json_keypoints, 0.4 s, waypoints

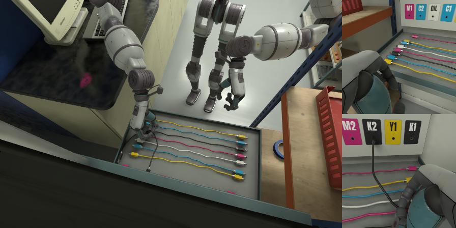R 770 16 820, 8 46 -89, 98 -18 0, 0, tips 25 50 132, 28 65 134, 9 54 81. L 494 239 844, 38 -25 -89, -57 -82 -1, 17, tips 24 -32 133, 25 -84 135, 9 -55 93. Base. Camera 947 270 1539, -38 -28 -88, -48 88 -7
{"right": {"points": [759.8, -39.0, 925.9, 759.7, 17.5, 819.6, 779.4, 13.8, 819.5], "thumb": [25.2, 49.8, 131.9], "index": [28.0, 64.8, 134.0], "middle": [8.9, 54.2, 80.9]}, "left": {"points": [449.0, 269.9, 950.7, 483.9, 224.1, 843.8, 505.1, 254.5, 844.1], "thumb": [24.4, -31.8, 133.0], "index": [25.4, -84.0, 135.2], "middle": [8.7, -54.5, 93.2]}, "base": [0.0, 0.0, 0.000]}

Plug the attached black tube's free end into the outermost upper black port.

{"right": {"points": [757.5, -14.4, 963.4, 759.7, 37.9, 854.9, 779.5, 32.9, 854.8], "thumb": [29.0, 73.7, 116.9], "index": [33.3, 41.7, 117.9], "middle": [8.9, 55.2, 79.2]}, "left": {"points": [449.0, 270.0, 950.8, 483.9, 224.2, 844.0, 505.1, 254.7, 844.2], "thumb": [24.5, -32.0, 132.9], "index": [25.4, -83.9, 135.3], "middle": [8.7, -54.6, 93.4]}, "base": [0.1, 0.0, 0.000]}
